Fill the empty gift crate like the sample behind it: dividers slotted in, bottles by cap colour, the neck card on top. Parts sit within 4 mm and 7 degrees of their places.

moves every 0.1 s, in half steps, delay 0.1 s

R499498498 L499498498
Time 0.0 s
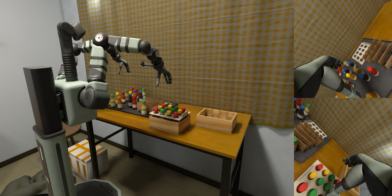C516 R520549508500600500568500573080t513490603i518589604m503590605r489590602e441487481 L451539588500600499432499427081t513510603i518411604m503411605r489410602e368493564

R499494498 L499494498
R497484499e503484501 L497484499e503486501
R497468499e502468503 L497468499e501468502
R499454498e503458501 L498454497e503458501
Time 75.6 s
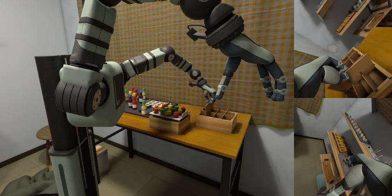C516 R550523334500600501600500492080t513490603i518589604m503590605r489590602e475459377 L594583509503600496417505556000t513466604i521455606m506454605r492464547e526506498

hold
hold
L499494505
L499480505
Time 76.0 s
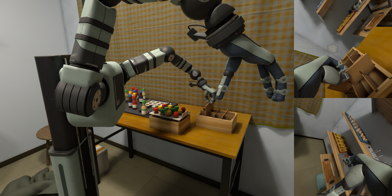C516 R550523334500600501600500492080t513490603i518589604m503590605r489590602e475459377 L594582510502600496417504556000t514466604i521455606m506454605r492464547e526505498

L499470503i498505498
L496464498
L495464496
L496470498
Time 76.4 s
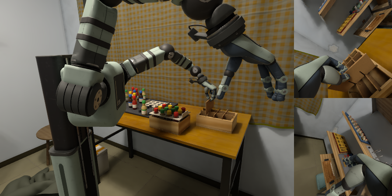C516 R550523334500600500600500492080t513490603i518589604m503590605r489590602e475459377 L594576510502600496417504556000t513466604i520455606m506454605r492464547e524501498

L499482498
L499494498
hold
hold
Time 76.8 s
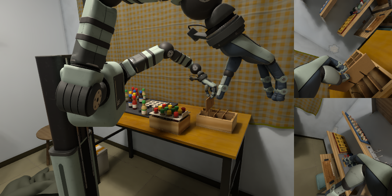C516 R550523334500600500600500492080t513490603i518589604m503590605r489590602e475459377 L594574510502600496417504556000t513466604i520455606m506454605r492464547e524500498

hold
hold
hold
hold
L497504499498496504500
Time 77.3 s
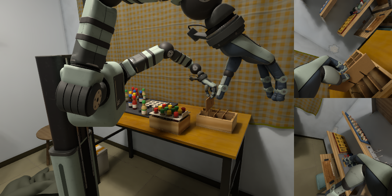C516 R550523334500600500600500492080t513490603i518589604m503590605r489590602e475459377 L594574510502600496417504556000t513466604i520455606m506454605r492464547e524500498

L497512499496494505500
L497518499
L497522499
L496520498
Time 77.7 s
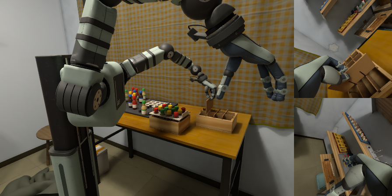C516 R550523334500600500600500492080t513490603i518589604m503590605r489590602e475459377 L594577510500600494415504553000t513466604i520455606m506454605r492464547e525503499

L498516497
L497508495
L494502494
L495502496498500504500
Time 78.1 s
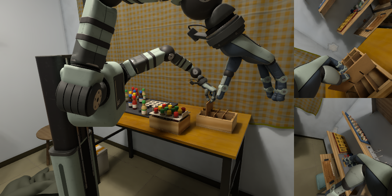C516 R550523334500600500600500492080t513490603i518589604m503590605r489590602e475459377 L594581510500600494416504553000t513466604i520455606m506454605r492464547e525504498

L498504501496500505500
L500510504495500503500
L501514502495500503500
L500512500
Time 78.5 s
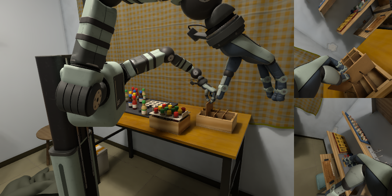C516 R550523334500600500600500492080t513490603i518589604m503590605r489590602e475459377 L594583511498600491415503553000t513466604i520455606m506454605r492464547e525509502

L498506501
hold
hold
hold
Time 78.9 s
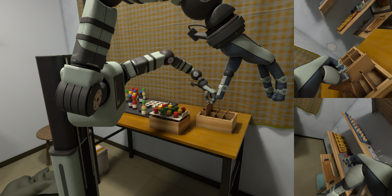C516 R550523334500600500600500492080t513490603i518589604m503590605r489590602e475459377 L594584511497599490415503553000t513466604i520455606m506454605r492464547e525510503

hold
L496512498
L496528498
L496536498
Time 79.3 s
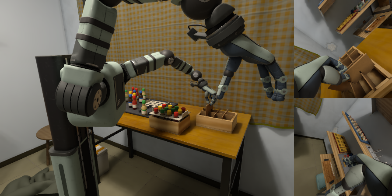C516 R550523334500600500600500492080t513490603i518589604m503590605r489590602e475459377 L594587511497599490415503553000t513466604i520455606m506454605r492464547e526512503

L499538498
L499532498
L496524498500498500500
L495518499
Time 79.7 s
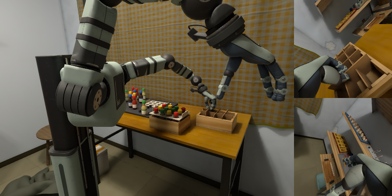C516 R550523334500600500600500492080t513490603i518589604m503590605r489590602e475459377 L594595511497599490415503553000t513466604i520455606m506454605r492464547e526517503

L496514498t500494498i499504499m499503499
L497508499t500498500i500501500m500501500
L497504499t500501500i500500499m501500500
Li500499500m500499500
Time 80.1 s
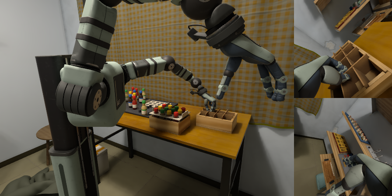C516 R550523334500600500600500492080t513490603i518589604m503590605r489590602e475459377 L594597511497599490415503553000t513467605i520455606m506453605r492464547e527519504

Lt500501500
Li500499500m500499500
Lt500503500i500497500m500497500
Lt500505500i500494500m500494500r500501502
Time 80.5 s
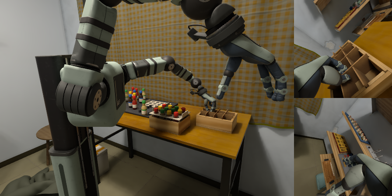C516 R550523334500600500600500492080t513490603i518589604m503590605r489590602e475459377 L594598511497599490415503553004t513468605i520453606m506452605r492464547e527519504

Li500495500m500495500r500502505
L498496497r500502505
L498494497t500502500r500501505
L498482497r500500504
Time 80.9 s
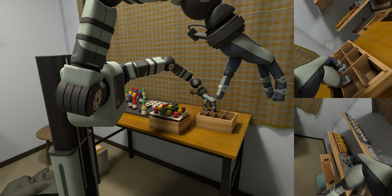C516 R550523334500600500600500492080t513490603i518589604m503590605r489590602e475459377 L594597511497599490415503553013t512473605i520448606m506447605r492466552e527519504

L495466499
L485458506500496500500t500504500i500496500m500496500r500500502
L472458516500490500500t500508500i500493500m500492500
L448470534500480500500t500510500i500490500m500491500
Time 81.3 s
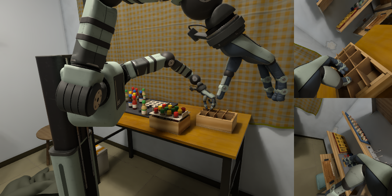C516 R550523334500600500600500492080t513490603i518589604m503590605r489590602e475459377 L592590513497599490413503549020t512477605i520444606m506443605r492466555e525510502

L425484555501472502500
L416492562502468503500e485456495
L416492562502466503500
L416492562501466502500
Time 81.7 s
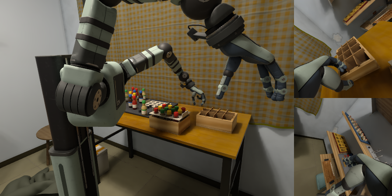C516 R550523334500600500600500492080t513490603i518589604m503590605r489590602e475459377 L575587526498599490404501527034t512484605i520437606m506437605r492466555e522499501

L415494565501466502500
L416494562501466502500
L416492562501466502500
L414492563502466503500
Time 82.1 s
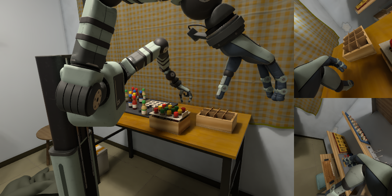C516 R550523334500600500600500492080t513490603i518589604m503590605r489590602e475459377 L556586540500600490400501501034t512484605i520437606m506437605r492466555e516493506

L416492562502466503500
L416492562501466502500
L419492563503466501500
L417492564504466502500e479498524
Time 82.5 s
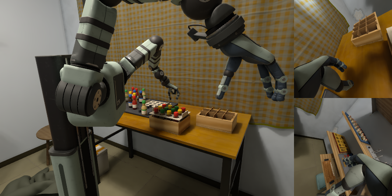C516 R550523334500600500600500492080t513490603i518589604m503590605r489590602e475459376 L538584555501600492403499474034t512484605i520437606m506437605r492466555e509490512

L416492562501466502500e477500525
L418492561501466502500
L416492562501466502500
L416492562501466502500
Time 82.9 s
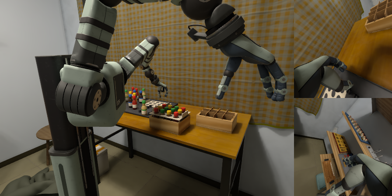C516 R550523334500600500600500492080t513490603i518589604m503590605r489590602e476459376 L520583569502600493413498450034t512484605i520437606m506437605r492466555e503490518

L417492564501466502500
L417492564504466502500
L416492562504466502500
L416490562501466502500
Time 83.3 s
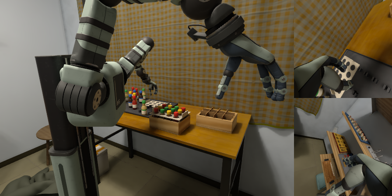C516 R550523334500600500600500492080t513490603i518589604m503590605r489590602e476459376 L501582584502600495430498429034t512484605i520437606m506437605r492466555e496491524

L417490564501466502500
L417492564503466501500
L418492561503466501500
L418492561503466501500
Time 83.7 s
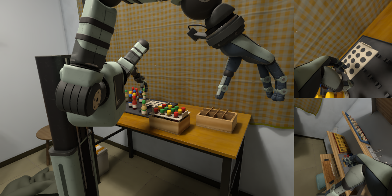C516 R550523334500600500600500492080t513490603i518589604m503590605r489590602e476459376 L483580598502600496451498413034t512484605i520437606m506437605r492466555e488494530

L416492562501466502500
L416492562501466502500
L416492562504466502500
L416492562504466502500e466544529
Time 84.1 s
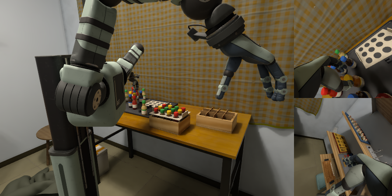C516 R550523334500600500600500492080t513490603i518589604m503590605r489590602e476459376 L465579613501600498475498403034t512484605i520437606m506437605r492466555e480499536

L417490564503466501500e464556530
L419490560503468501500e457562529
L422490557503468501500e449568527
L443494542503476501500e454556520
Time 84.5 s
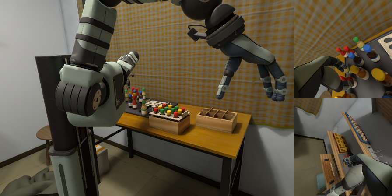C516 R550523334500600500600500492080t513490603i518589604m503590605r489590602e476459376 L447577627500600499500499400034t512484605i520437606m506437605r492466555e470513543

L471498521502488499500
L485498511502494499500
L492496514505496501500e489526504
L495494519506496503500e491538505
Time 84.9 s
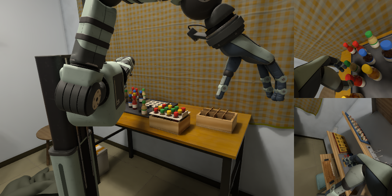C516 R550523334500600500600500492080t513490603i518589604m503590605r489590602e476459376 L443577631500600501507501400034t512484605i520437606m506437605r492466555e465519544

L491500512503496501500e480540505
L480504502496494498500e470534504
L479502503498492497500
L481498507500492500500
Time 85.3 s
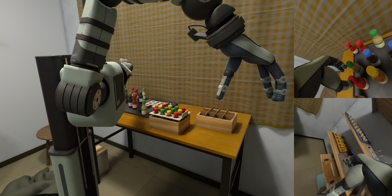C516 R550523334500600500600500492080t513490603i518589604m503590605r489590602e476459376 L440578633500600500511500401034t512484605i520437606m506437605r492466555e460526545

L486502504500494500500
L489514502
L494526501
L497518499
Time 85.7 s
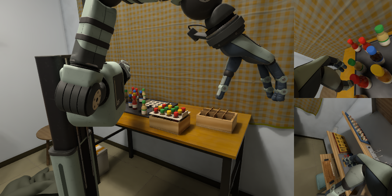C516 R550523334500600500600500492080t513490603i518589604m503590605r489590602e476459376 L438581634500600500514500401034t512484605i520437606m506437605r492466555e456528545

hold
L498498497
L498498497
hold
hold
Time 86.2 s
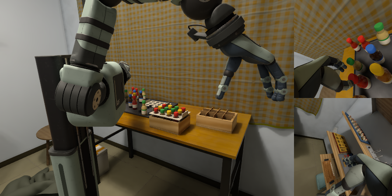C516 R550523334500600500600500492080t513490603i518589604m503590605r489590602e476459376 L437582635500600500514500401034t512484605i520437606m506437605r492466555e456528545

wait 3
L497498495
hold
hold
L495510491
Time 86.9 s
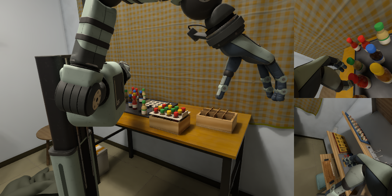C516 R550523334500600500600500492080t513490603i518589604m503590605r489590602e476459376 L437582634500600500514500401034t512484605i520437606m506437605r492466555e456528545

L493522488
L494528490
L496526493t500496500i500504500m500502500
L500522496t500493500i500507500m500505500
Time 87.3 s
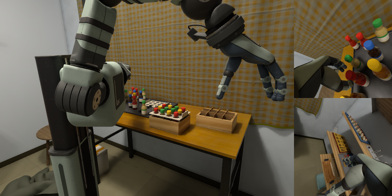C516 R550523334500600500600500492080t513490603i518589604m503590605r489590602e476459376 L436587633500600500514500401034t512484605i520437606m506437605r492466555e458530545

L501516497499498498500
L498508497t500494500i500507500m500505500
Lt501500500i500502500m500505500
Lm500505500
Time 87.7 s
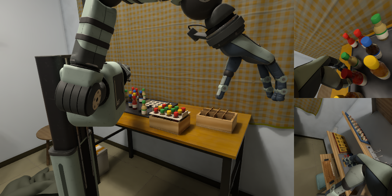C516 R550523334500600500600500492080t513490603i518589604m503590605r489590602e476459376 L436590633500600500515500401023t512478605i521443606m506443605r492466555e457531545

Li499501499m500505500
Lt500494499i499506499m500501500
Lt500488497i499507498m499502498r500500498
Lt500487497i499507498
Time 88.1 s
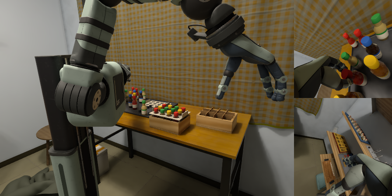C516 R550523334500600500600500492080t513490603i518589604m503590605r489590602e476459376 L436590633500600500515500401022t513479605i520444606m506445606r492466555e457531545

Lm500503498r500500497
Li499507498
L498492497t502489497i499508498r500500498
L499474498r500500498
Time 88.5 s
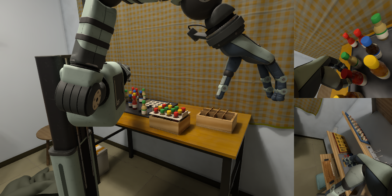C516 R550523334500600500600500492080t513490603i518589604m503590605r489590602e476459376 L436590633501600500515500401021t512478605i520444606m506445605r492466552e457531545

L499454498501502502500r500500498
L498426497m499504499r500500498
L500404496t502487497i499509498r500500498
L504398491t502486497m500505499r500500498
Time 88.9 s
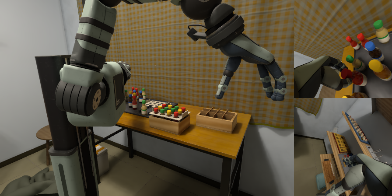C516 R550523334500600500600500492080t513490603i518589604m503590605r489590602e476459376 L436578633499600500514500401020t512478604i520444606m505445605r492466550e458526545

L509400488499502498500m500505498r500499498
L531412473499508498500
L552430458500514500500
L549458465500512500500
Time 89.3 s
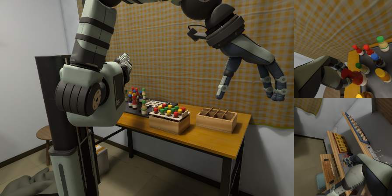C516 R550523334500600500600500492080t513490603i518589604m503590605r489590602e476459376 L441558629500600500511500401020t512477605i521444606m505446605r492465548e465522544

L528486477500508500500t502486496r500499499
L515498482500506500500e521508497
L512500484500504500500
L514500485500504500500
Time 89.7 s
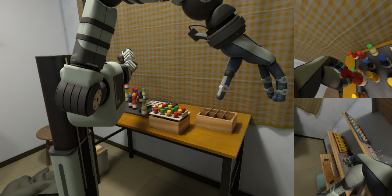C516 R550523334500600500600500492080t513490603i518589604m503590605r489590602e476459376 L448555625500600500504500400020t512477605i521444606m505446605r492464547e471523544

L516498484500504500500
L516496484500504500500
L515500487500504500500
L518504487500506500500e528482493
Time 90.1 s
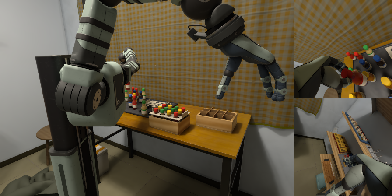C516 R550523334500600500600500492080t513490603i518589604m503590605r489590602e476459376 L452555622500600500501500400020t512477605i521444606m505446605r492464547e475524543

L519498485e539458487
L538492466500508500500e558456480
L566494446500516500500e582466467
L585502435498520501500e593468453
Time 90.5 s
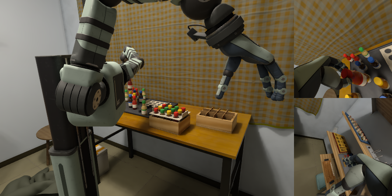C516 R550522334500600500600500492080t513490603i518589604m503590605r489590602e476459376 L460555617500600500495500400020t512477605i521444606m505446605r492464547e489516538

L590504432498522501500e586466448
L588504433498522501500i498510497m500504499e577462442
L585502435498522501500e569456435
L586500437500522500500e560454431
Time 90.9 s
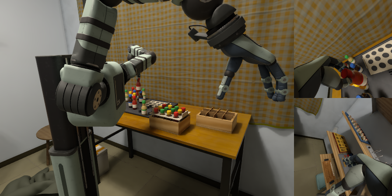C516 R550523334500600500600500492080t513490603i518589604m503590605r489590602e476459376 L481556602500600500478499402020t512477605i521444606m505445605r492464547e507507525

L586500437500520500500e552452426
L588500436500520500500e542450425
L588500436500522500500e532452426
L588500436498522501500e531470429
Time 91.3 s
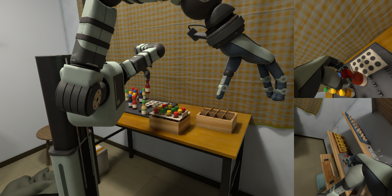C516 R550523334500600500600500492080t513490603i518589604m503590605r489590602e476459376 L500557588500600500463500407020t512477605i521444606m505445605r492464547e516496508

L586500437498522501500
L586500437500520500500
L588500436499520498500
L588500436499522498500
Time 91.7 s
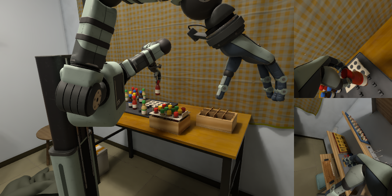C516 R550523334500600500600500492080t513490603i518589604m503590605r489590602e475459377 L520557574499600500448499415020t512477605i521444606m505445605r492464547e523496494

L586500437500522500500e527516438
L586500437500522500500
L588500436499522498500
L588500436499520498500
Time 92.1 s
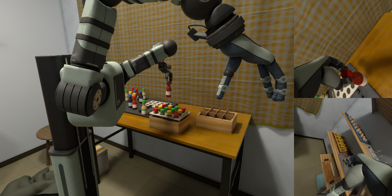C516 R550523334500600500600500492080t513490603i518589604m503590605r489590602e475459377 L540558560499600499434499425020t512477605i521444606m505445605r492464547e528498480

L586500437500520500500
L586500437502522499500e511518450
L588500436502522499500e508520458
L588500436499522498500e505514465
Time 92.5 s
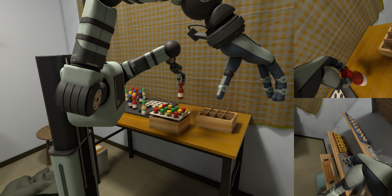C516 R550523334500600500600500492080t513490603i518589604m503590605r489590602e475459377 L560559546499600500423499436020t512477605i521444606m505445605r492464547e530501469

L587500438499522498500e503510473
L587500438500520500500e503512477
L586500437500520500500e503512485
L588500436499522498500e502510492
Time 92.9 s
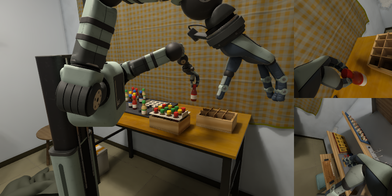C516 R550523334500600500600500492080t513490603i518589604m503590605r489590602e475459377 L580560532498600500414499450020t512477605i521444606m505445605r492464547e530503464

L588500436499522498500e504514500
L587500438499522498500t503486496e504512511
L587500438499520498500
L587498438499520498500
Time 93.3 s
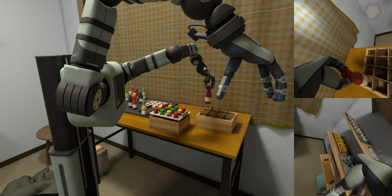C516 R550523334500600500600500492080t513490603i518589604m503590605r489590602e475459377 L600561518499600499406498465020t512477605i521444606m505446605r492464547e531506466

L584500438502522499500
L566500450502518499500
L544500468499512498500
L530500476499508498500e499516554
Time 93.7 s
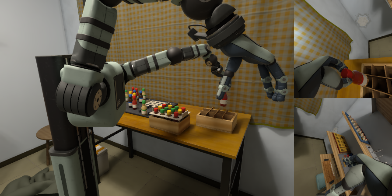C516 R550523334500600500600500492080t513490603i518589604m503590605r489590602e475459377 L617562507498600500402498478020t513477605i521444606m505446605r492464547e532509478

L525500476499508498500e497522555
L525500476499508498500e498538561
L521506484
L510518490
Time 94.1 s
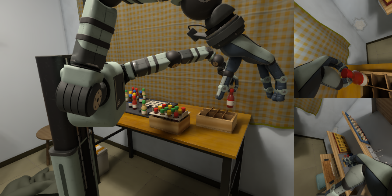C516 R550523334500600500600500492080t513490603i518589604m503590605r489590602e475459377 L624563502498600500401498483020t513477605i521444606m505446605r492464547e532516489

L501522490500502500500
hold
L494500497
hold
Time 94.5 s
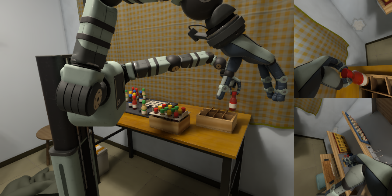C516 R550523334500600500600500492080t513490603i518589604m503590605r489590602e475459377 L625566501498600500401498484020t513477605i521444606m505446605r492464547e532518489

hold
hold
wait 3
L493496500
L490496499
